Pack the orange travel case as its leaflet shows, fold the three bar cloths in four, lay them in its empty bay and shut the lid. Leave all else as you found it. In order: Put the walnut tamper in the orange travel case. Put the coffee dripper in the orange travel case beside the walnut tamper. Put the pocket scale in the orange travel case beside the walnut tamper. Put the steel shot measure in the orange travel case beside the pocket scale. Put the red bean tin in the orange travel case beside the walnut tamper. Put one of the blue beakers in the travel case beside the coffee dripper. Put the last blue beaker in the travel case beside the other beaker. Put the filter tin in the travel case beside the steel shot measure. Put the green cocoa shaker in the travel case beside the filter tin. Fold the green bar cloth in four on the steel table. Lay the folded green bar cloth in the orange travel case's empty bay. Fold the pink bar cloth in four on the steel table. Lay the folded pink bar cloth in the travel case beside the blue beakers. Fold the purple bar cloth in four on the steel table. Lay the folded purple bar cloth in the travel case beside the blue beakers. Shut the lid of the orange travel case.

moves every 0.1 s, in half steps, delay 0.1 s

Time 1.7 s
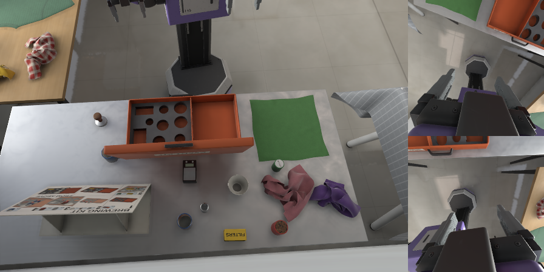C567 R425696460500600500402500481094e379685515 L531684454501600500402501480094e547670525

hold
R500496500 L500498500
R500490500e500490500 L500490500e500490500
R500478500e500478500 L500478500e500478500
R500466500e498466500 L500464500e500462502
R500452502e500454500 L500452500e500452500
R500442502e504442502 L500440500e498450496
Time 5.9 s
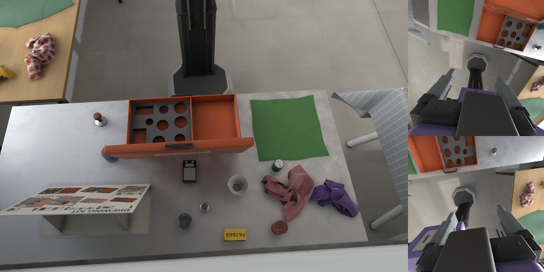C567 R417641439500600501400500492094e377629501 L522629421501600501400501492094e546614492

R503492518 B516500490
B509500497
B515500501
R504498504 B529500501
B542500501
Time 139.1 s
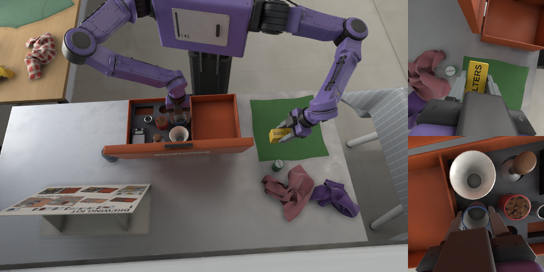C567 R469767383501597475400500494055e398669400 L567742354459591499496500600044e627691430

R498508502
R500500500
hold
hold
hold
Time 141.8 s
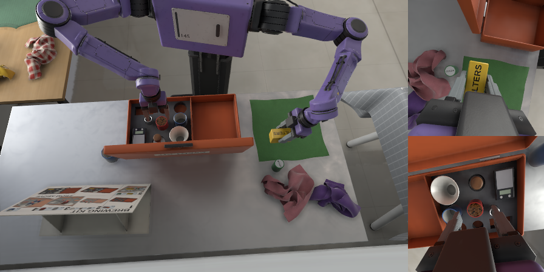C567 R443749377502599486400501494070e376659423 L567742354459591499496500600044e627691430

R380494463512500501500e463522559
R380498463512500501500e468522554
R378500463510500503500e477518542
R380502463510500503500e484516531
R385502461510500503500e491512517
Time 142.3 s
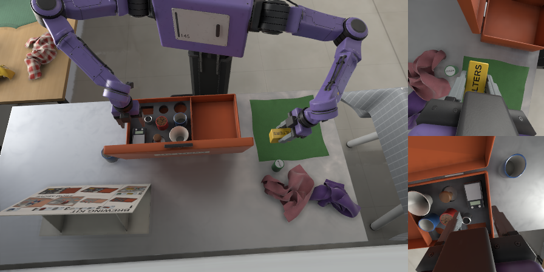C567 R419748369501600493400501494070e370663434 L567742354459591499496500600044e627691430

R391502458510500501500e496510506
R403504454508500501500e503506490
R418506450506500500500e508506479
R436510445504500502500e513506467
R454512440
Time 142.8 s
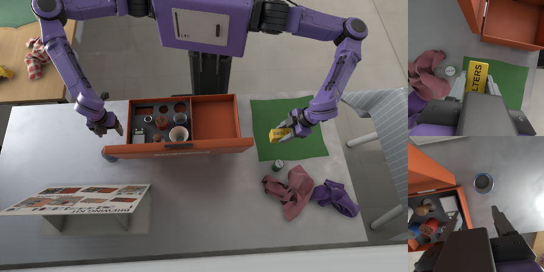C567 R399749359501600499400501494070e370665432 L567742354459591499496500600044e627691430

R470514442
R484512447
R491510457500500500500
R496508468
hold
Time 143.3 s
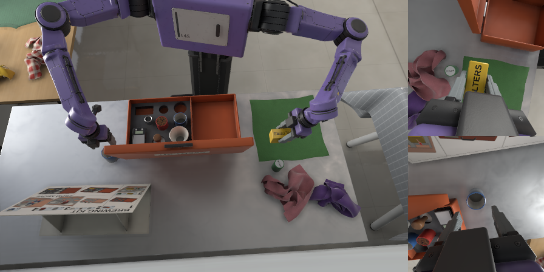C567 R395752348501600500400501494070e374666424 L567742354459591499496500600044e627691430

R499502492
hold
hold
R500506500
R500516500500500500497
R500528500
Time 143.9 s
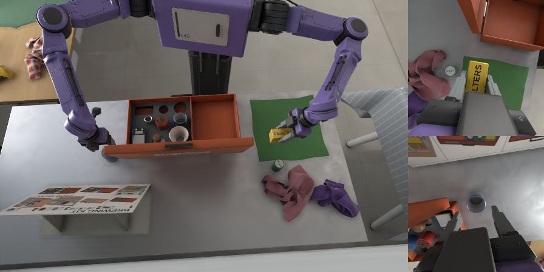C567 R395753347501600500400501494069e375666423 L567742354459591499496500600044e627691430

R500536500
R500546500
R500552500e503528490
R500552500
R500548500
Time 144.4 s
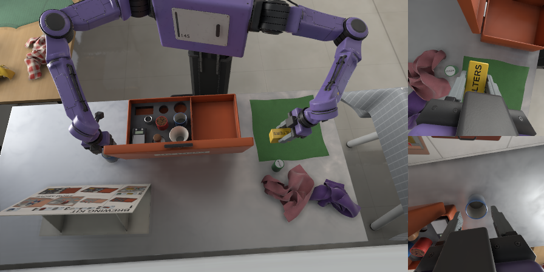C567 R395762347501600500400501494067e376671420 L567742354459591499496500600044e627691430

R500540500
R500532500
R500522500
R500516500
hold
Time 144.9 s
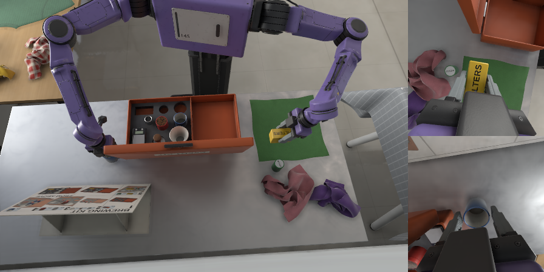C567 R395768347501600500400501494067e377673419 L567742354459591499496500600044e627691430

hold
hold
hold
R500500500500500500495
hold
R500500500500500500495
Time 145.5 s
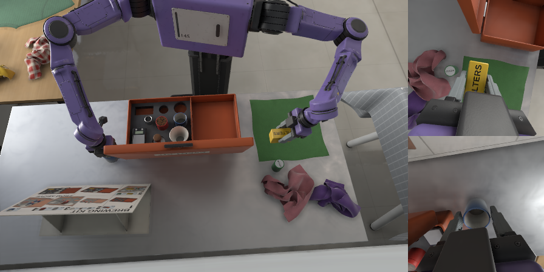C567 R395769347501600500400501494062e377674418 L567742354459591499496500600044e627691430

hold
R500498500500500500495
hold
R500498500500500500495
hold
hold
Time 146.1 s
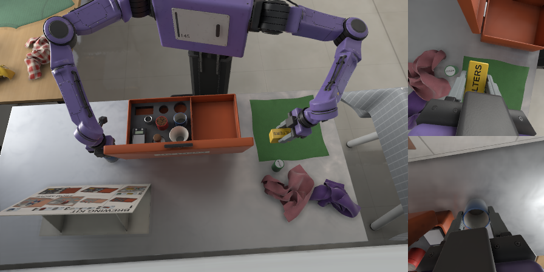C567 R395769347501600500400501494055e377674418 L567742354459591499496500600044e627691430

R500500500
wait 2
R500488502
R500474504
R499456510
R499444516
R500430528e479470541
R501422538e474470552
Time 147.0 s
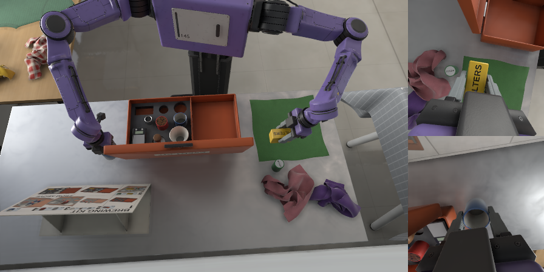C567 R395761349500600500400500494055e375669422 L567742354459591499496500600044e627691430

R508424551
R518434560
R531450567
R547464570
R563480571
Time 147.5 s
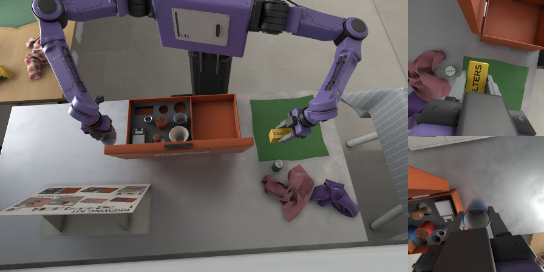C567 R399748361500600499400500494055e369664434 L567742354459591499496500600044e627691429

R575490570e490498531
R581498570
R583500571
R585500569
R585498569
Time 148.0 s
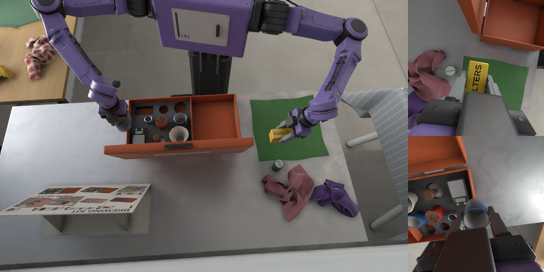C567 R415747375500600500400500494055e368663439 L567742354459591499496500600044e627692429

R587500565e505492490
R588500561e510490479
R592502557e515486465
R594500551e526480450
R599502544e533476436
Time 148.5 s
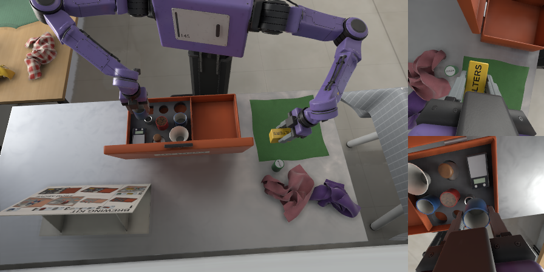C567 R433747388500600500400500494055e370660434 L567742354459591499496500600044e627691429

R599502538e546474425
R604504534e552478418
R602504532
R598508530
R590512529
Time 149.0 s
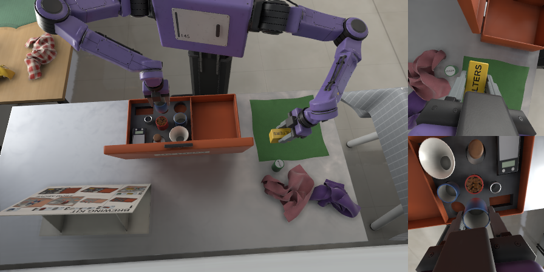C567 R453748395500600500400500494055e382655418 L567742354459591499496500600044e627691429

R578520526
R564528523e559510440
R549536520e546520451
R533540515e533528462
R521540512
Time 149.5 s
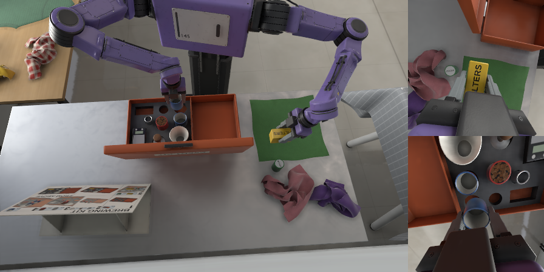C567 R466754400500600500400500494055e394657406 L567742354459591499496500600044e627691430

R511534509
R506526504
R502518502
R500512500
hold
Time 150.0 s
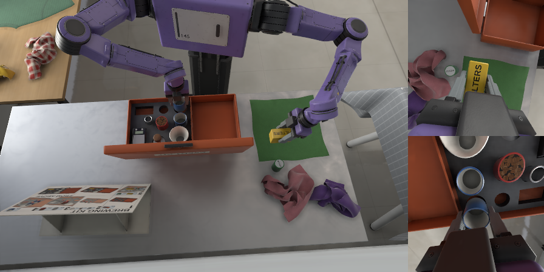C567 R468759401501600500400501494055e396660403 L567742354459591499496500600044e627691430

hold
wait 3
R502502502
R502504502
R502508502
R500508500
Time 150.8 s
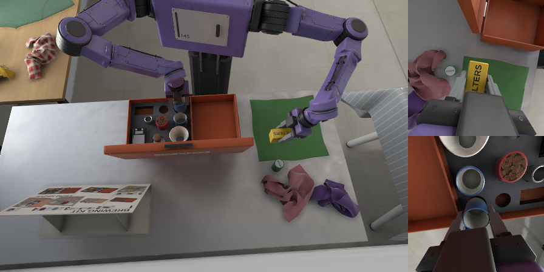C567 R468760402501600500400501494055e397661402 L567742354459591499496500600044e627691430

R500510500
R500508500
R500510500
R500508500
R500510500
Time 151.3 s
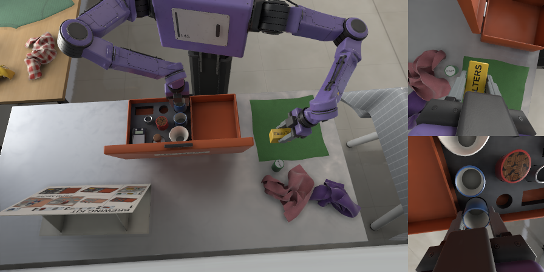C567 R468763401501600500400501494055e397662401 L567742354459591499496500600044e627691430

R498510500
R498510502
R500510502
R500510502
R500510500
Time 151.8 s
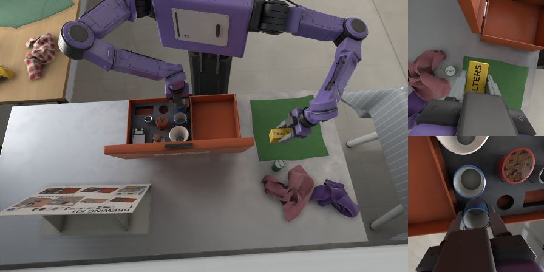C567 R468765402501600500400501494055e398663401 L567742354459591499496500600044e627691430

R500508500e500510498
R500508500e500510498
R500508500e500512498
R500510500
R500510500
